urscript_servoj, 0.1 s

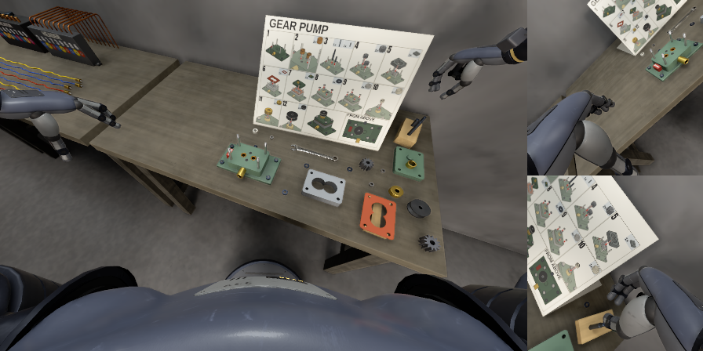R joints 96 68 -86 70 98 -63 -15, 614 -494 1084, 1 1 -100, 97 26 1, 20, tips 15 29 124, 24 64 125, 6 64 125, -10 40 66, -21 39 60. L joints 77 102 -64 121 106 -64 -10, 400 399 1093, 0 0 -100, -87 50 0, 96, tips 15 12 123, 21 -106 124, 4 -106 125, -13 -107 122, -28 -104 102. Torso joints 709. Base. Head 1 58. Camera 119 1 1406, 52 1 -85, 2 -100 0
servoj([1.6765, 1.1920, -1.5023, 1.2161, 1.7166, -1.1050, -0.2638]) # right
rq_move(202) # right
set_thumb([0.015, 0.029, 0.124]) # right
set_index([0.024, 0.064, 0.125]) # right
set_middle([0.006, 0.064, 0.125]) # right
set_ring([-0.010, 0.040, 0.066]) # right
set_little([-0.021, 0.039, 0.060]) # right
servoj([1.3478, 1.7740, -1.1159, 2.1045, 1.8434, -1.1109, -0.1806]) # left
rq_move(0) # left
set_thumb([0.015, 0.012, 0.123]) # left
set_index([0.021, -0.106, 0.124]) # left
set_middle([0.004, -0.106, 0.125]) # left
set_ring([-0.013, -0.107, 0.122]) # left
set_little([-0.028, -0.104, 0.102]) # left
set_torso([0.709])
set_base([0.000, 0.000, 0.0000])
set_head([0.0225, 1.0188])

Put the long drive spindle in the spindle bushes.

servoj([1.5881, 1.1460, -1.4745, 1.0277, 1.8087, -1.0803, -0.4936]) # right
rq_move(201) # right
set_middle([0.006, 0.065, 0.125]) # right
set_ring([-0.010, 0.040, 0.067]) # right
servoj([1.3481, 1.7736, -1.1153, 2.1043, 1.8434, -1.1118, -0.1803]) # left
set_base([0.000, 0.000, -0.0004])
